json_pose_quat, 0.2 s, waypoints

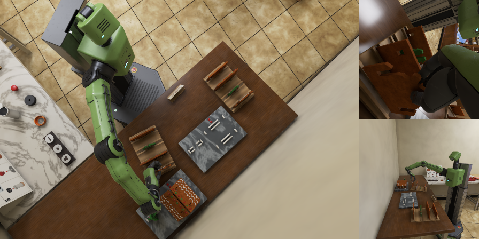R 471 -441 136, 33 42 -85, -84 54 -6, 2, tips 18 42 122, 22 61 124, 5 59 121, -12 70 122. Base. Camera 541 -350 1397, -6 14 -99, 93 38 0
{"arm": {"position": [0.471, -0.441, 0.136], "rotation": [0.255, -0.468, 0.839, 0.109], "gripper": 0.002, "thumb": [0.018, 0.042, 0.122], "index": [0.022, 0.061, 0.124], "middle": [0.005, 0.059, 0.121], "ring": [-0.012, 0.070, 0.122]}, "base": [0.000, 0.000, 0.000]}

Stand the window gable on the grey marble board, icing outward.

{"arm": {"position": [0.474, -0.439, 0.157], "rotation": [0.277, -0.438, 0.849, 0.098], "gripper": 0.000, "thumb": [0.018, 0.056, 0.116], "index": [0.021, 0.054, 0.122], "middle": [0.004, 0.053, 0.119]}}
